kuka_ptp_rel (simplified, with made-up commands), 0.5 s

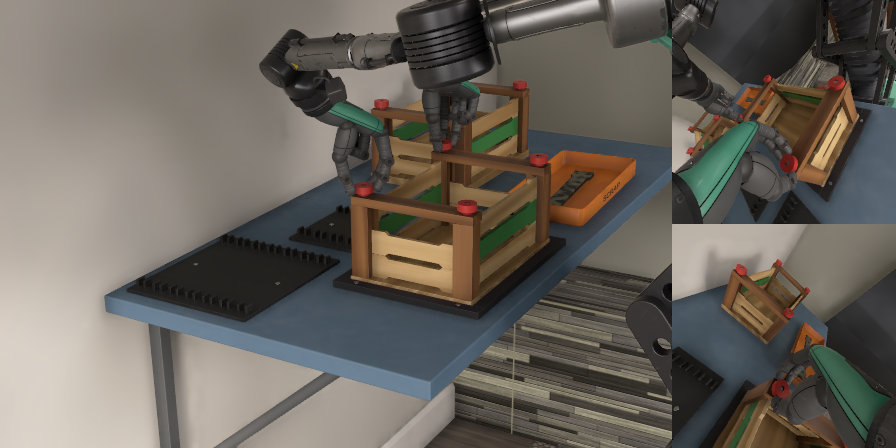R joints 74 17 -88 72 51 -110 140, 521 -130 156, 0 0 -100, 7 -100 0, 24, tips 14 27 124, 24 66 125, 6 65 126, -10 43 56, -22 42 51. L joints 76 26 -86 52 118 -82 -99, 522 120 156, 1 -1 -100, 48 88 0, 24, tips 16 -27 124, 24 -67 125, 6 -66 124, -10 -43 56, -22 -42 51. Torso joints 353. Base. Camera -285 1435 667, 51 -79 -35, -84 -54 -3

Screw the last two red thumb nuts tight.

R: PTP_REL {A1 4.78, A2 16.98, A3 -8.80, A4 23.77, A5 -10.03, A6 26.11, A7 -33.75}
R: GRIP(37.1)
R: SET_thumb({thumb_x 0.9, thumb_y -5.2, thumb_z 0.0})
R: SET_index({index_x 0.0, index_y 5.1, index_z 0.0})
R: SET_middle({middle_x 0.0, middle_y 7.1, middle_z -0.2})
R: SET_ring({ring_x 0.4, ring_y -1.9, ring_z 7.8})
R: SET_little({little_x 0.4, little_y -1.9, little_z 6.6})
L: PTP_REL {A1 2.97, A2 17.82, A3 -9.11, A4 31.45, A5 -19.54, A6 37.38, A7 64.18}
L: GRIP(35.2)
L: SET_thumb({thumb_x -0.2, thumb_y 5.8, thumb_z 0.0})
L: SET_index({index_x 0.0, index_y -3.4, index_z -0.1})
L: SET_middle({middle_x 1.0, middle_y -4.6, middle_z 0.9})
L: SET_ring({ring_x 0.4, ring_y 1.9, ring_z 7.2})
L: SET_little({little_x 0.5, little_y 1.7, little_z 4.8})
